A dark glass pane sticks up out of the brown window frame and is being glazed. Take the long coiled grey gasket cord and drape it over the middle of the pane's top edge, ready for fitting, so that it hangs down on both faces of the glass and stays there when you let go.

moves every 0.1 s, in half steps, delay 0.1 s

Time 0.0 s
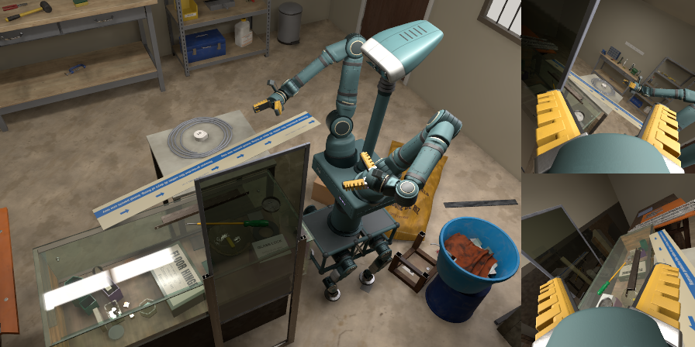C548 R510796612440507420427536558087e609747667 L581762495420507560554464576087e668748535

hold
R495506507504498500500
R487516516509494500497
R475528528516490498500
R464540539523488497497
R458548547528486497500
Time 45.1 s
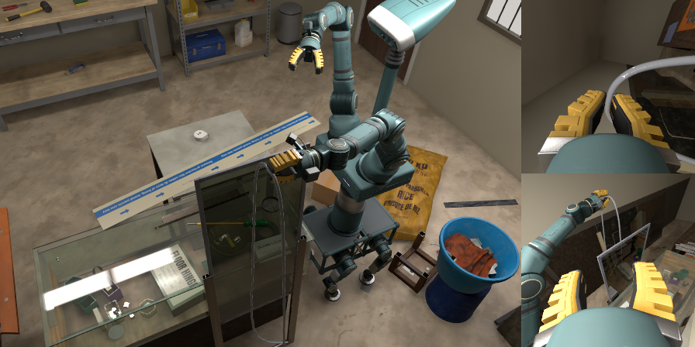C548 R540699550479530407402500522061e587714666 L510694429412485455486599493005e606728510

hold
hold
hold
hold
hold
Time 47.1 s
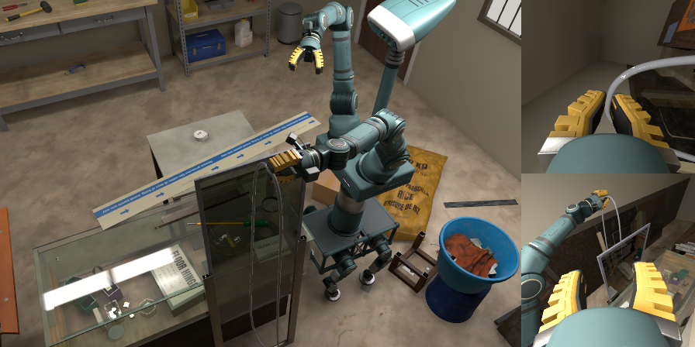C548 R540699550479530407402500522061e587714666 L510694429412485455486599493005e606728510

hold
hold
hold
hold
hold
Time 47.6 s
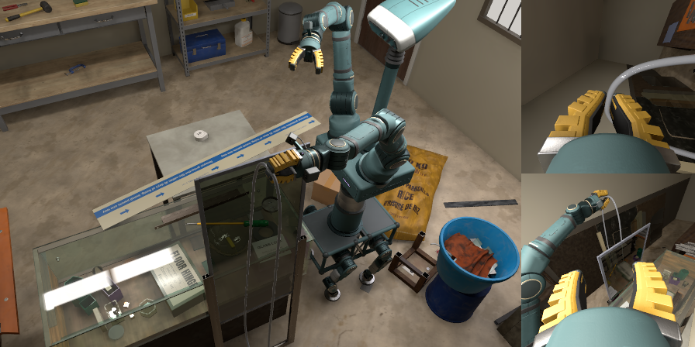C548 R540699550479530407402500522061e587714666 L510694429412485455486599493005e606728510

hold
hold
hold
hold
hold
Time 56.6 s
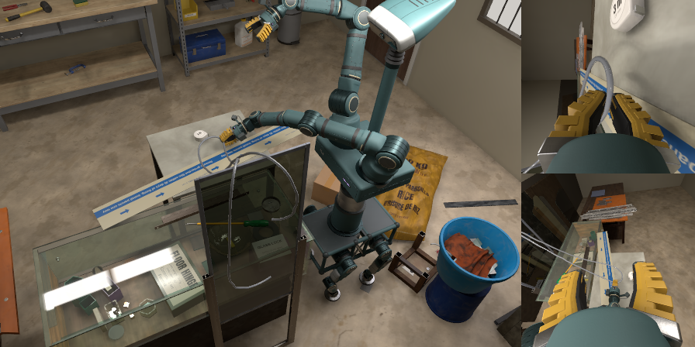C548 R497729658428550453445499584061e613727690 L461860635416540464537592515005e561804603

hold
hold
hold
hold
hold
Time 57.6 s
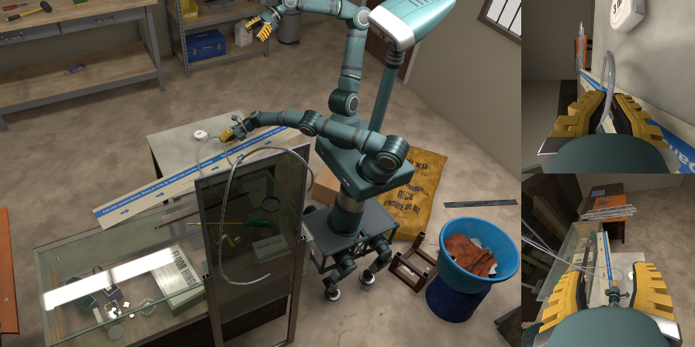C548 R497729658428550453445499584061e613727690 L461860635416540464537592515005e561804603

hold
hold
hold
hold
hold
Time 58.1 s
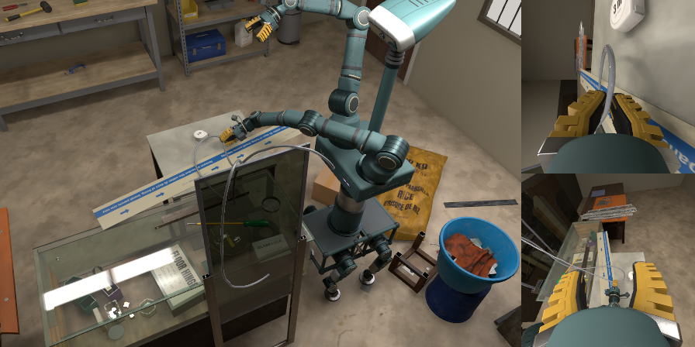C548 R497729658428550453445499584061e613727690 L461860635416540464537592515005e561804603

hold
hold
hold
hold
hold
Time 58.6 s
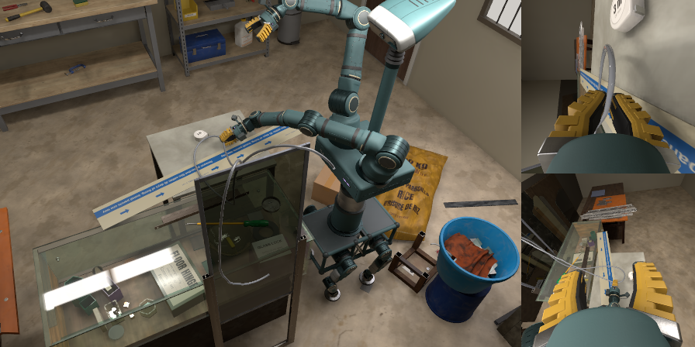C548 R497729658428550453445499584061e613727690 L461860635416540464537592515005e561804603

hold
hold
hold
hold
hold
R495498482502494501500
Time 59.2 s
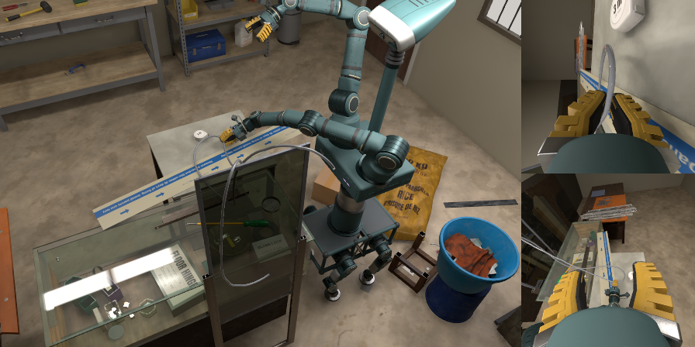C548 R497729658428550453445499584061e613727690 L461860635416540464537592515005e561804603

R489496460506486502497
R481492437509478504500e460492498
R478490421513474506500e449490493
R474490408515470506500
R472490399515466506494
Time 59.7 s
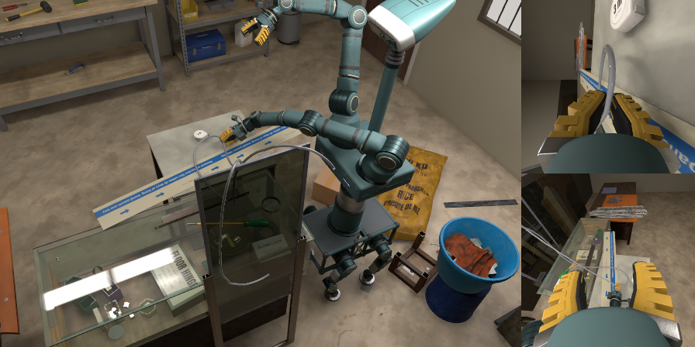C548 R494727646433552446434493575060e606726690 L461860635416540464537592515005e561804603

R471488396514466508500
R471488396514466508497
R473488397514466508500
R475490397514466508497
R479494393511466509500
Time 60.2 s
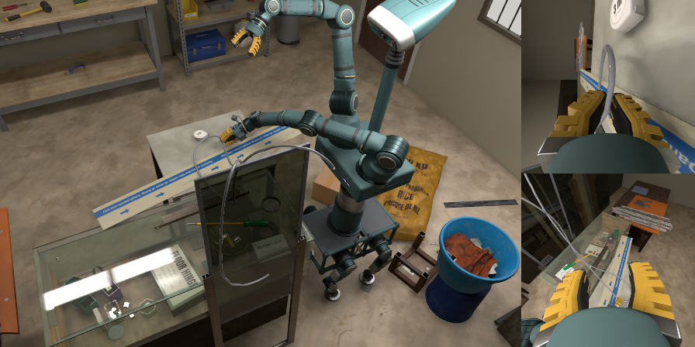C548 R486724619449556435415479549054e588719677 L461860635416540464537592515005e561804603

R485500389509466510497
R494508388503468512500
R504518391496470514497
R513524394490472513500
R519528395487472514500
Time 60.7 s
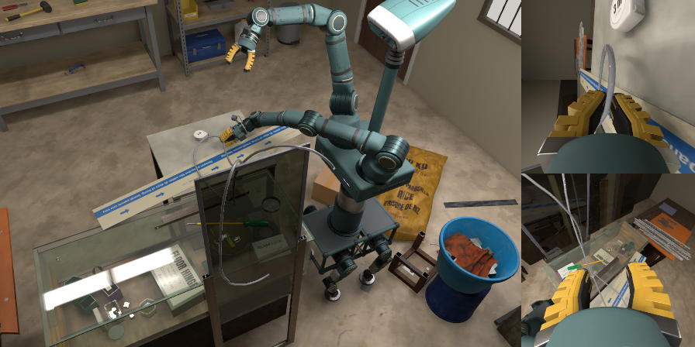C548 R483725590464556425408468521049e578714658 L461860634416540464537592515005e561804603

R524530395485474515500
R524532395486474513497
R526534396486474513500
R523534397485474515497
R525534393485474515500e473504441
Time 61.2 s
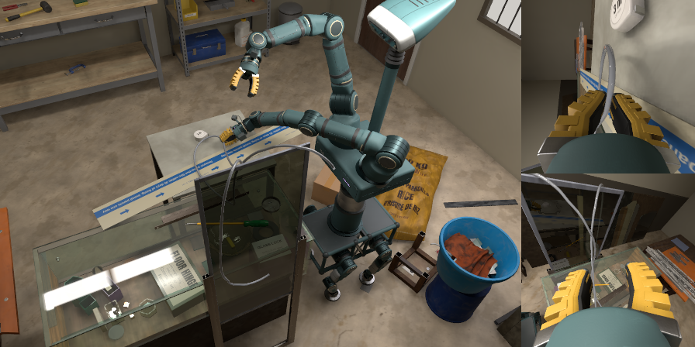C548 R488733562478543412409458503047e573714647 L461860635416540464537592515005e561804603

R524532395486474513497e471508435
R526532394486474513500
R523532397486476513500
R520530398486478513500
R518528403489480510500
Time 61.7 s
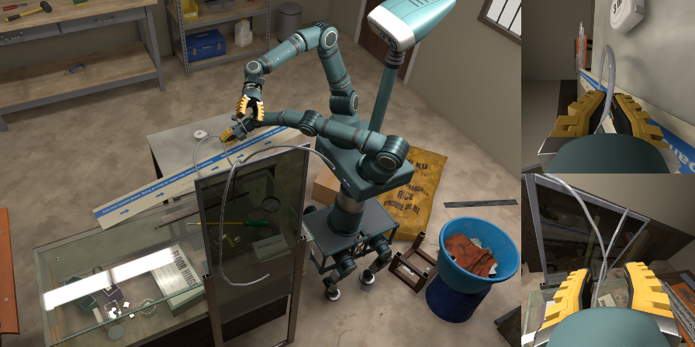C548 R495742534495529404417446488044e564717631 L461860635416540464537592515005e561804603

R514524412492486508500
R511518424496492505500
R510516430497494503500
R507516433497496503500
R505516443
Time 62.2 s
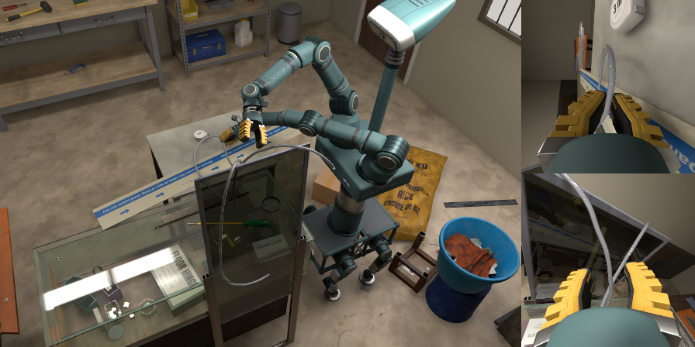C548 R498748511505523403422440482044e557723615 L461860635416540464537592515005e561804603

R503510458e498514464
R503504477
hold
hold
hold
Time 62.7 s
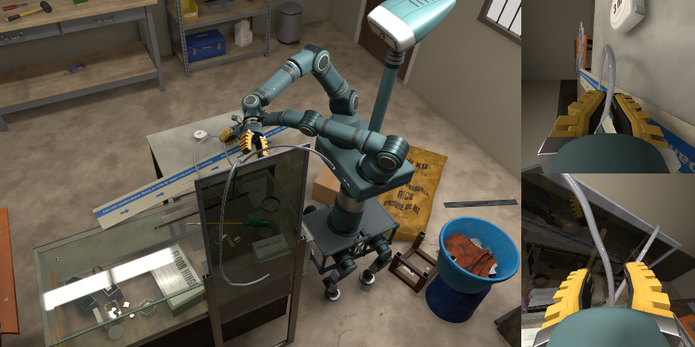C548 R499750502505522403423439482044e556726608 L462860634416540464537592515005e561804603

hold
hold
R498498504
R496496505500500500460
R496496505500500500460
R499498502500500500460
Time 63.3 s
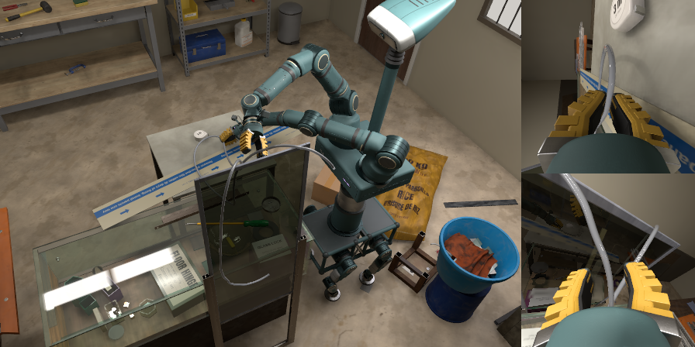C548 R498750502505522403423439482044e556726608 L461860635416540464537592515005e561804603

hold
hold
R500500500500500500463
hold
hold
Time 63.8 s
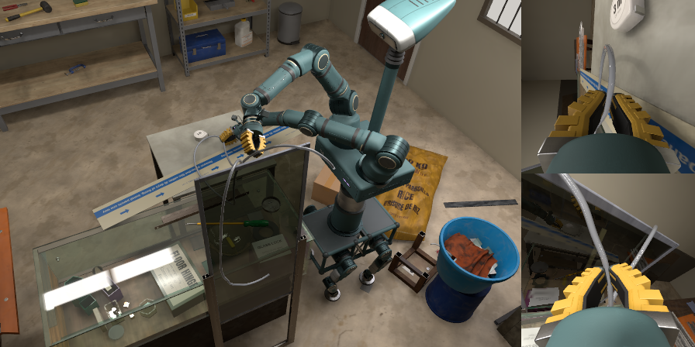C548 R498750503505522403423439482005e556726609 L461860635416540464537592515005e561804603

hold
hold
hold
hold
hold
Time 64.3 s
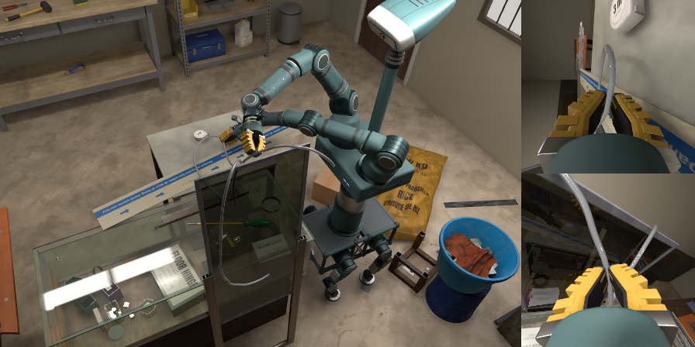C548 R498750503505522403423439482001e556726609 L461860635416540464537592515005e561804603

hold
hold
hold
hold
hold
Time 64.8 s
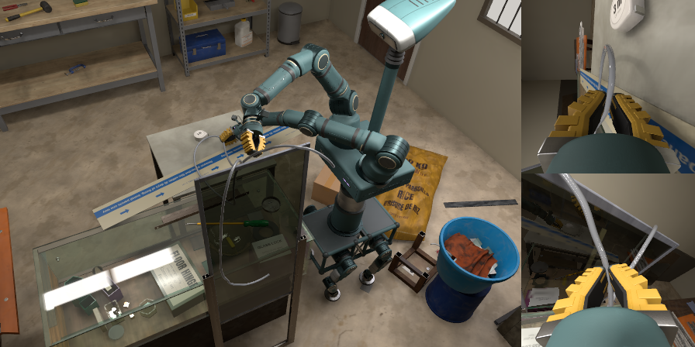C548 R498750503505522403423439482001e556726608 L461860635416540464537592515005e561804603

hold
R500500500500500500520
hold
hold
hold
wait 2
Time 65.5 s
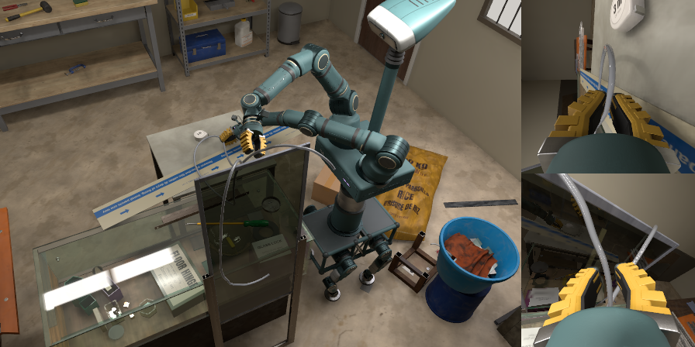C548 R498750503505522403423439482022e556726608 L461860635416540464537592515005e561804603

R501502498
R501502492
R500502491500500500478
hold
R500500500
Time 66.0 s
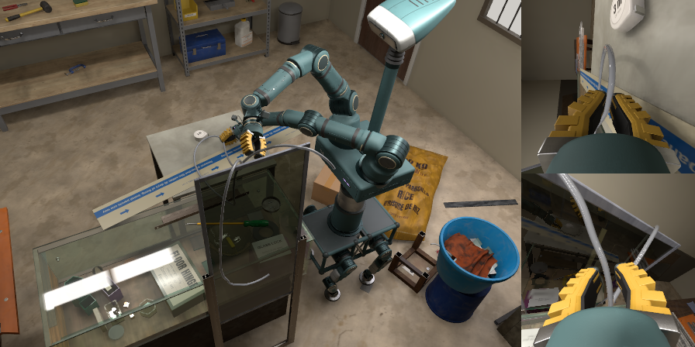C548 R498750501505522403423439482022e555727608 L461860634416540464537592515005e561804603

hold
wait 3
R500500500
hold
hold
R502482496498500504500 L498498484500498500500
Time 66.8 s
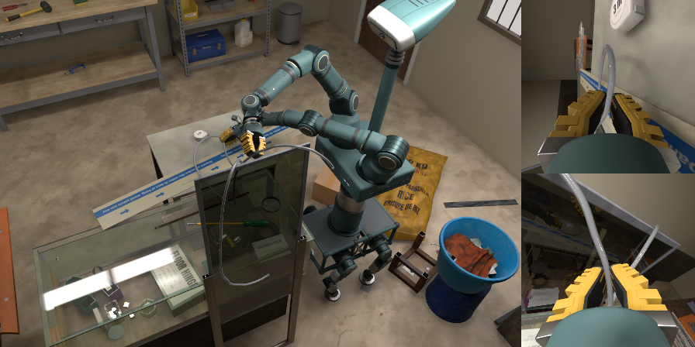C548 R498750501505522403423439482005e555727608 L461860635416540464537592515005e561804603

R504460495498502510500 L498494464501492498500
R508438492497504516500 L498490445503488499500
R509424489496506520500 L498488429503484499500
R510412487495508522500 L496486418501482498500
R510406487494508524500 L497486411501478498500e485466463
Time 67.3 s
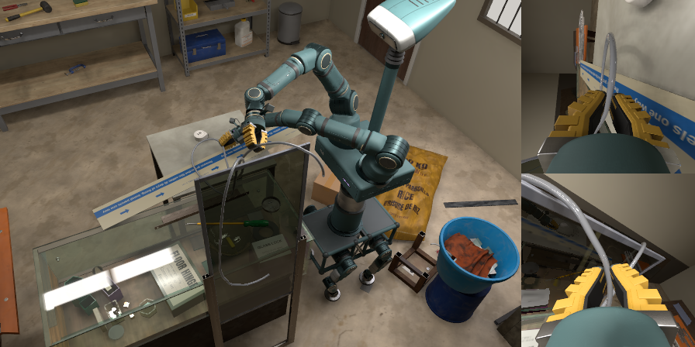C548 R500739500501520402429431485005e558725608 L461858624419541459536591519005e558797598

R512408483493508525500 L499486412501478498500e488468467
R518410477493508525500 L498486410502478496500
R527424462495508526500 L498488410503480497500
R538438447494508528500 L498490410503480499500
R548454434494508528500 L497492411501480498500
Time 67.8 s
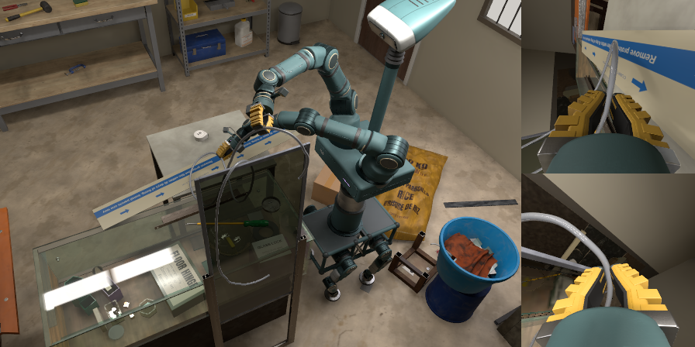C548 R504715494489514402446416493005e564723604 L460855601429544445534590527005e554789587

R554468430495508526500 L498496414501482498500
R558480427498506525500 L498500414501482498500
R558488427499506523500 L498502414501482498500
R556498431498504521500 L496504418501484498500
R556506435497504516500 L496504418501484498500
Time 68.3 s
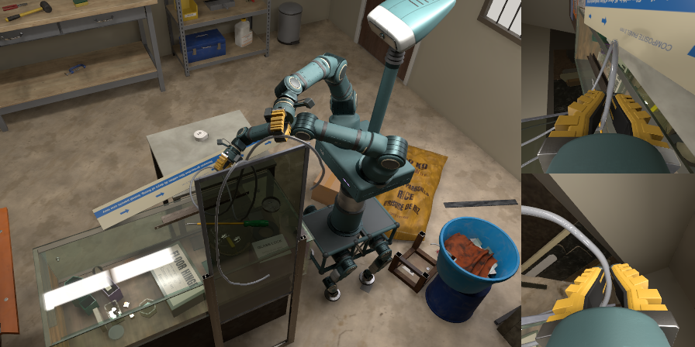C548 R518707476481509402467406498005e572727591 L459854577440545434530589534005e551786576

R556512435498504514500 L497506416501484498500
R556514437499504513500 L498506419503484499500
R555514439499504513500 L498506423503486499500
R550512445499502513500 L498504429500488500500
R539510456500502509500 L497502446500490500500
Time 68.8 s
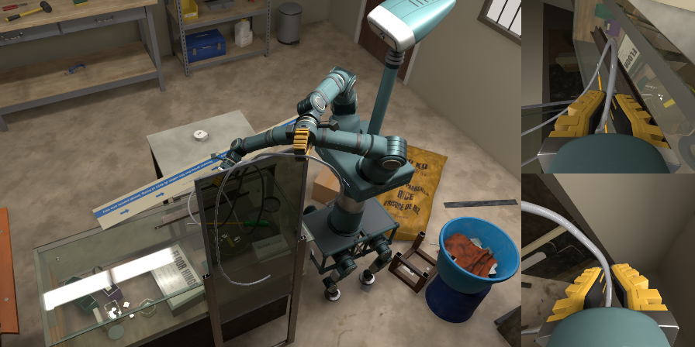C548 R532710459477505403480402500005e579734578 L458856556451547427526588539005e549787566

R529508469501502507500 L499502462500492500500
R516504483 L500502480
hold
hold
hold
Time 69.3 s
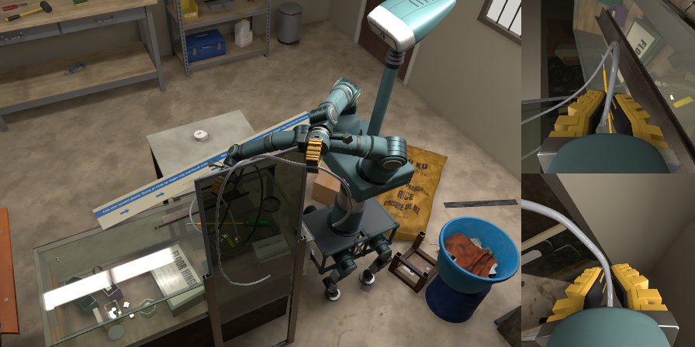C548 R539712451475504403486401500005e583740571 L458856547455547424524588541005e548789562

hold
hold
R500500500
hold
hold
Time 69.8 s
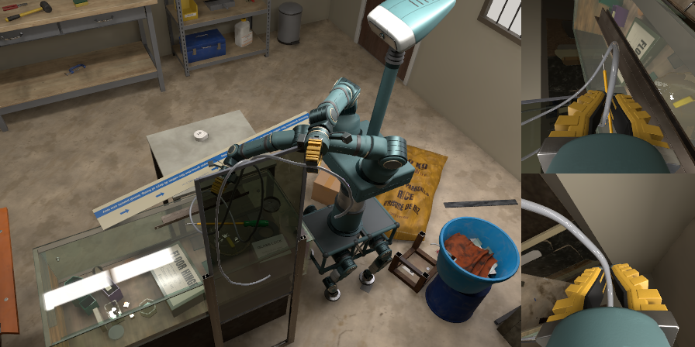C548 R538712451475504403486401500005e582740571 L458856547455547424524588540005e548789562

hold
hold
hold
hold
hold
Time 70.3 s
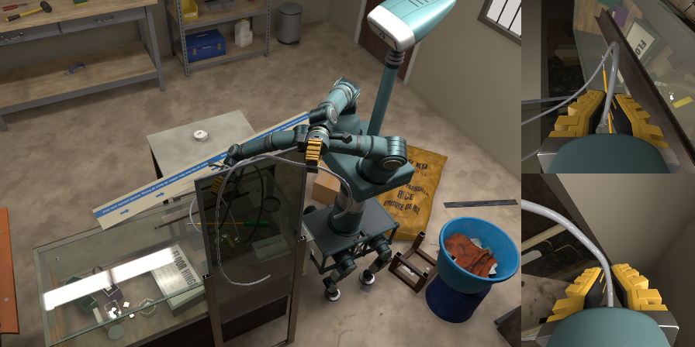C548 R538712451475504403486401500005e582740571 L458856547455547424524588540005e548789562

hold
hold
hold
hold
R506506501505500504500
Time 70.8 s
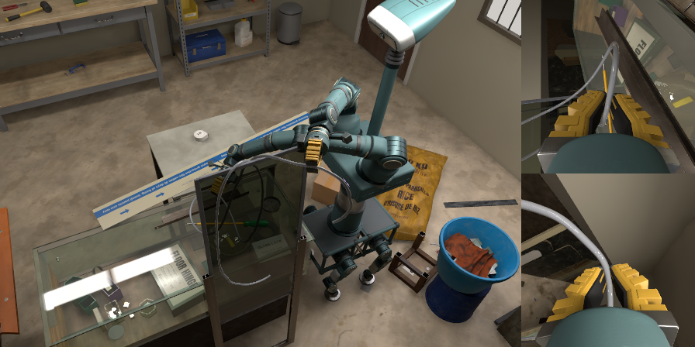C548 R538712451475504403486401500005e583740571 L458856547455547424524588540005e548789562

R513512501511500509500
R520518504516500513500
R524522506519500517500
R528524506523500518500
R529526504524500519500
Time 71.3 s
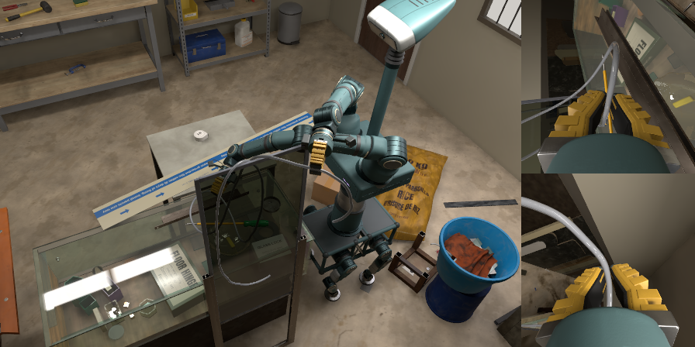C548 R542715452475512404495401489005e586737572 L458856547455547424524588540005e548789562

R529528504524500519500e534500493
R529526504524500519500e534502493
R527526503524500519500
R526526505524500521500
R523530503524500521500
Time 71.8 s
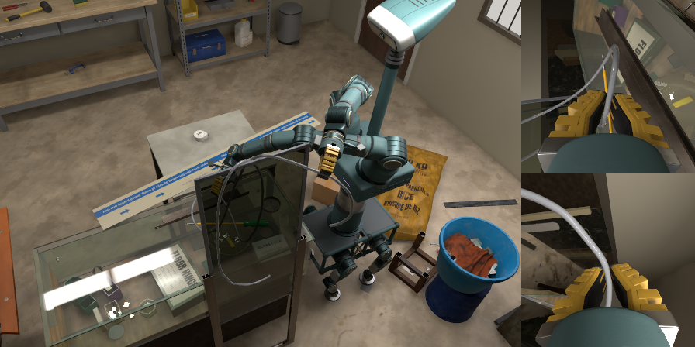C548 R549722453471528408512406468005e595737571 L458856547455547424524588540005e548789562

R520532504524498521500
R510538502524498521500
R501540503522498520500
R493548501522496520500
R487550501521496522500
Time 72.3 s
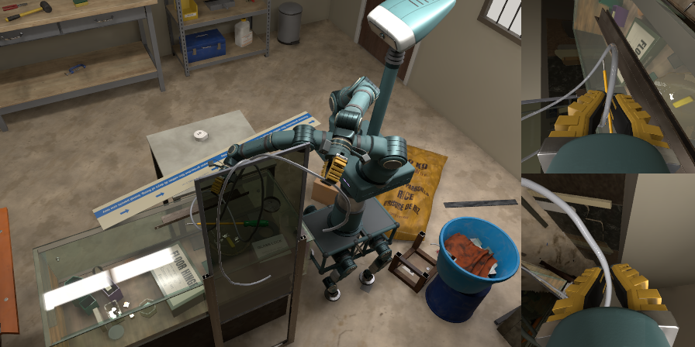C548 R553731454466540415529419449005e600738570 L458856547455547424524588540005e548789562

R480554500520496524500
R478556499520494524500
R478556501521494522500
R478554501521496522500
R476554500518496523500
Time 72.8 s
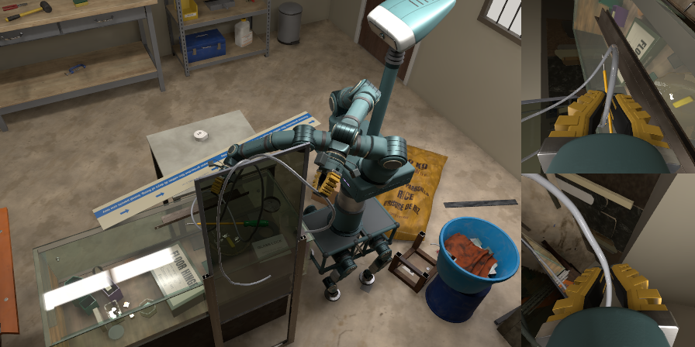C548 R548745454460548422547438438005e601740568 L458856547455547424524588540005e548789562

R477556499518494523500
R478556501518494523500
R478558501520494524500
R480552500519496521500
R480550500519496521500
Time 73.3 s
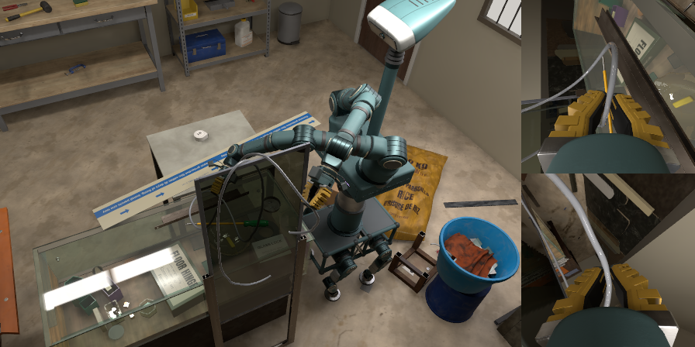C548 R542760455453552429562461431005e601743565 L458856547455547424524588540005e548789562

R483540499514496517500
R487530499510498511500
hold
R499504502
R502500501500500500500
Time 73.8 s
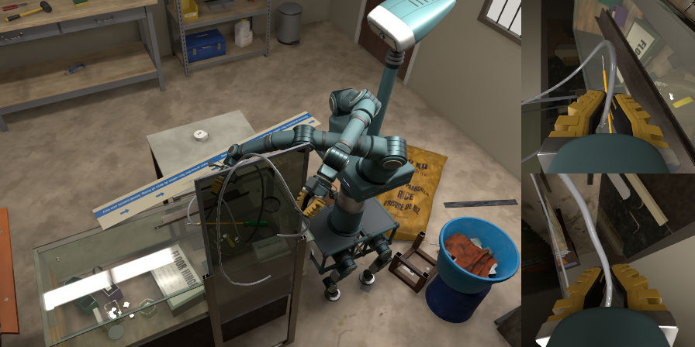C548 R538769454448554434567478429005e601747563 L458856547455547424524588540005e548789562

hold
hold
hold
hold
L500500500500500500535
hold
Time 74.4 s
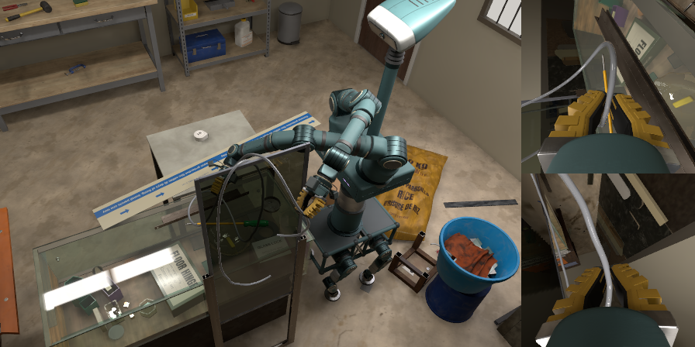C548 R539769455448554434567478429005e602747563 L458856547455547424524588540005e548789562

hold
hold
hold
hold
hold
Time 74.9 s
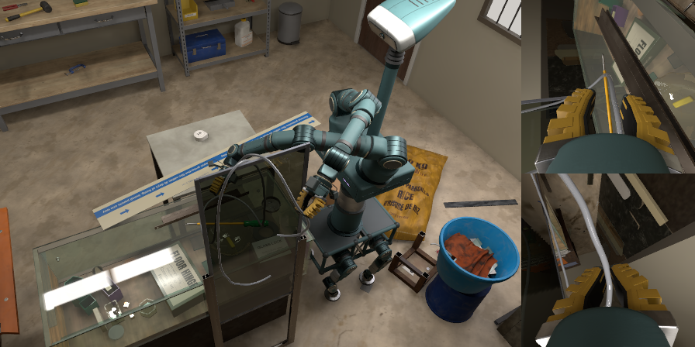C548 R539769455448554434567478429005e602747563 L458856547455547424524588540037e548789562

L505494509
L513486521
R500500500 L518480534
L519478541
L517478547
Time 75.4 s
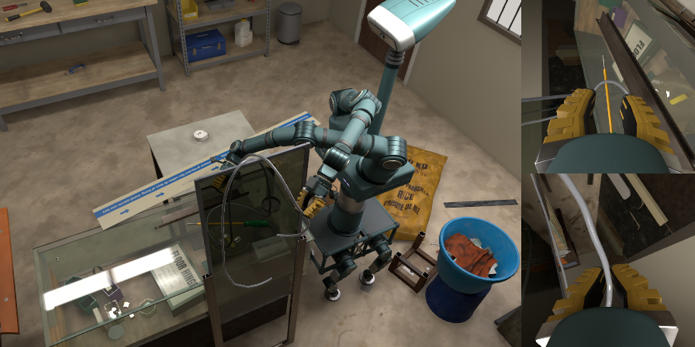C548 R539769455448554434567478429005e602747563 L461853553454547424524588540037e549785563

L513480551
L509484565498498499500e508498547
L504484580497498501500e507512555
L501484588e506522557
L499486578497500501500
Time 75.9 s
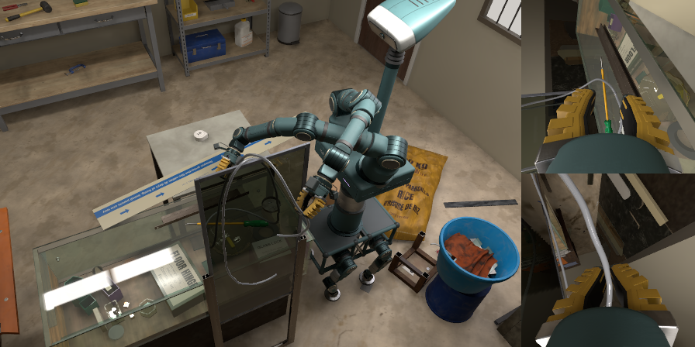C548 R539769455448554434567478429005e602747563 L463848570455546423523589540037e551783573

L498490565497500501500
L498492549497500501500
L499496528
R500500500500498500500 L499500513
hold
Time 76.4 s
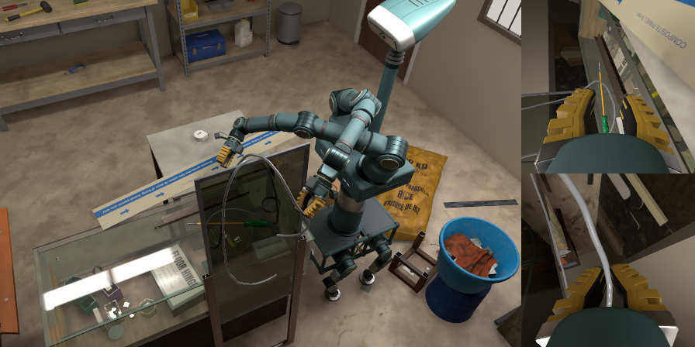C548 R539769455448554434567478429005e602747563 L463846583455544423523590538037e552789583

hold
hold
hold
hold
hold
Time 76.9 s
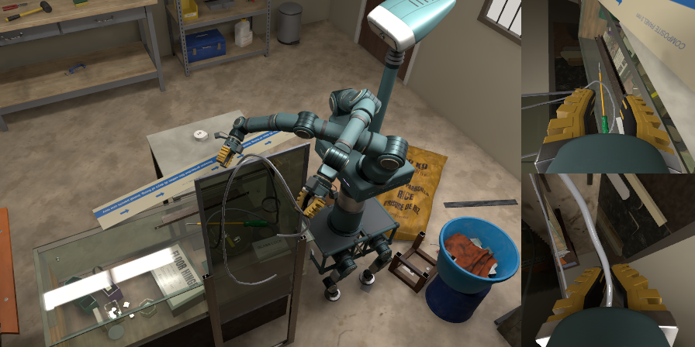C548 R539769455448554433568478430005e601747563 L463846583455544423523590538037e552789583

hold
R500500500500500500530
hold
hold
hold
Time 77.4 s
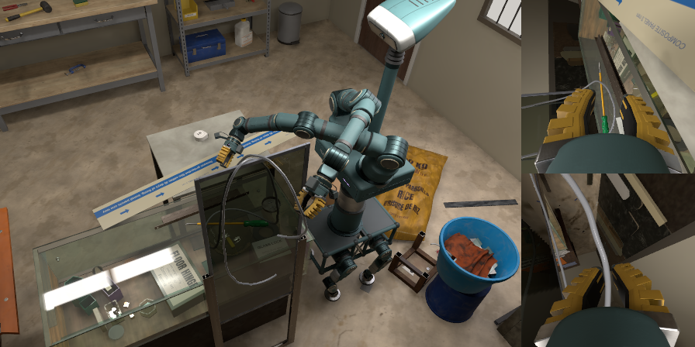C548 R539769455448554433568478430021e601747563 L463846583455544423523590538037e552789583

hold
R507492505
R517482516
R531466520497496497500e525470524
R542452514494490493500
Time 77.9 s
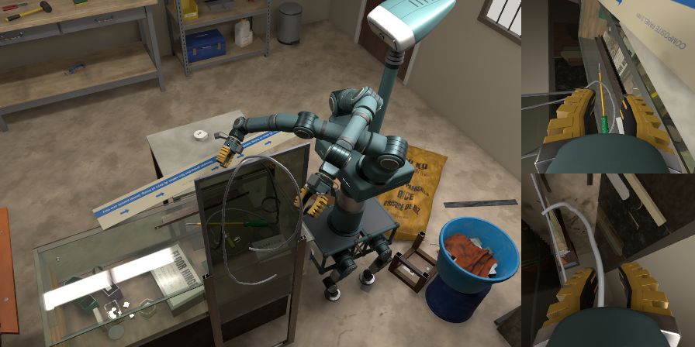C548 R541767457449554433568477430032e603745564 L463846583455544423523590538037e552789583

R548438499491484490500
R554430486491478485500
R554426480489476484500
R553428479489476484500
R545442482490480487500
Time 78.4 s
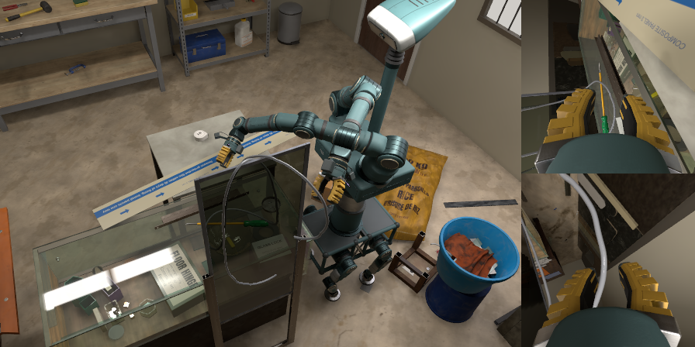C548 R554750455467552421575464445032e601737571 L463846583455544423523590538037e552789583

R532458486493486491500
R519476491496490494500
hold
hold
hold
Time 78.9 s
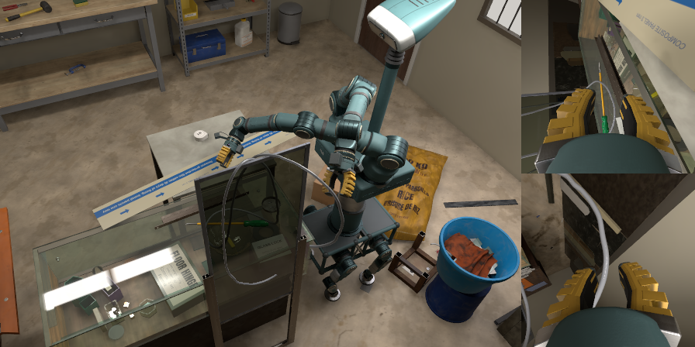C548 R560742452478550416578457454032e597737571 L463846583455544423523590538037e552789583

hold
hold
hold
hold
hold
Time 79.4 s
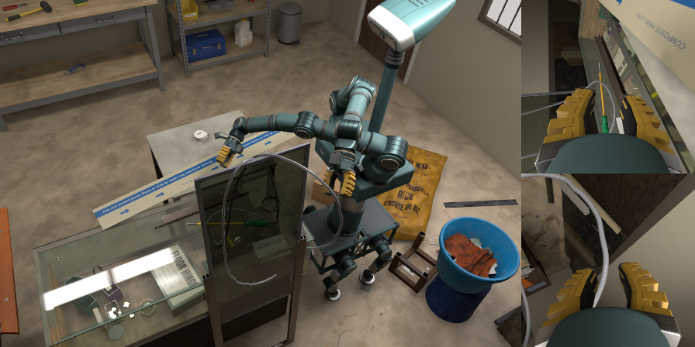C548 R560742452478550416578457454032e597737571 L463846583455544423523590538037e552789583

hold
hold
hold
hold
hold
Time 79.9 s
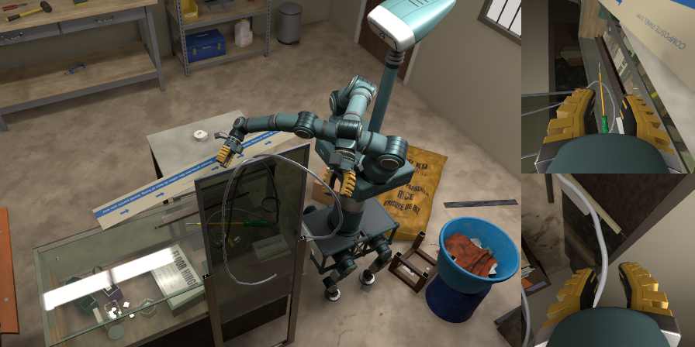C548 R560742452478550416578457454032e597737571 L463846583455544423523590538037e552789583

hold
hold
hold
hold
hold
